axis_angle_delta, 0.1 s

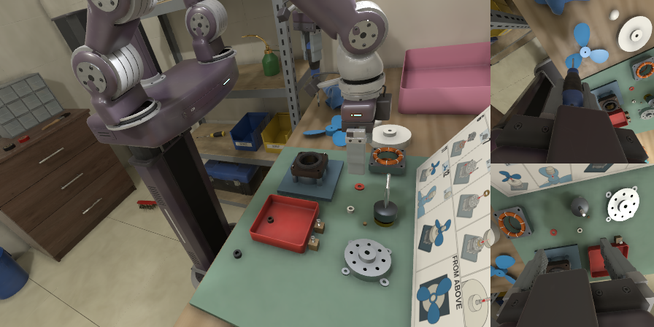R 529 -92 166, 1 1 -100, -1 -100 -1, 93. L 352 243 256, 0 0 -100, 77 -63 0, 29. Base. Camera 584 -545 497, -49 66 -57, 87 43 -24

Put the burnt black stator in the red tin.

right position: -4.5 2.4 -1.6; rotation: 0.28 0.95 -0.15 0.3; gripper: 9.4
left position: 0.0 0.0 0.0; rotation: 0.11 -0.99 -0.02 0.1; gripper: 0.0
base: 0.0 0.0 0.0
